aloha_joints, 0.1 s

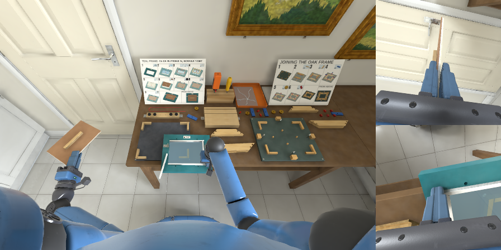R joints -17 0 99 2 -96 17, 428 -105 32, 4 4 -100, 0 100 4, 0. L joints 67 -10 96 92 -62 -4, 414 502 179, 100 9 -1, -1 -1 -100, 10. Torso joints 711. Base. Head 0 55. Camera 103 0 856, 57 0 -82, 0 -100 0
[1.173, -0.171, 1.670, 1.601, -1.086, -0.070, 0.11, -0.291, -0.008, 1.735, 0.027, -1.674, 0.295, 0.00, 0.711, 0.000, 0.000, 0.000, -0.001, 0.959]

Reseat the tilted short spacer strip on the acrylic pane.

[1.173, -0.171, 1.669, 1.606, -1.087, -0.075, 0.00, -0.285, -0.009, 1.741, 0.028, -1.679, 0.289, 0.00, 0.711, 0.000, 0.000, 0.000, -0.004, 0.960]
